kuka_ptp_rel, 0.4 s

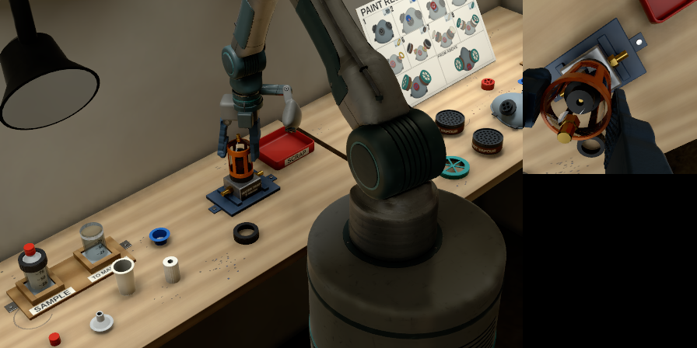R joints 12 48 103 0 28 -142, 563 -111 120, -1 0 -100, -76 -65 0, 58. Torso joints 376. Base. Camera -734 884 1279, 63 -49 -60, -65 -76 -6

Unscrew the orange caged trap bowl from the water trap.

PTP_REL {A1 0.45, A2 0.37, A3 -1.47, A4 0.07, A5 1.13, A6 -20.66}
GRIP(46.4)
